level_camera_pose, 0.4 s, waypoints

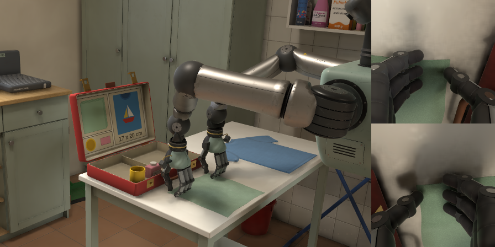R 136 644 1550, -1 100 1, 79 1 -61, 25, tips 0 -23 145, 23 21 147, 0 20 146, -23 21 146. L 1 644 1378, 0 100 0, -79 0 61, 27, tips 0 23 145, 23 -21 146, 0 -22 147, -23 -21 147. Base. Camera 662, 2 28 96, 100 -6 0
R534661637499600501579501439025t500500500i500500500m500500500r500500500 L500661595500600500421500561027t500500500i500500500m500500500r500500500 B500500500

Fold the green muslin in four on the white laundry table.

R534662638500600500579500439020t500504500i500496500m500497500r500496500 L500662594500600499421501561020t500495500i500504500m500504500r500504500
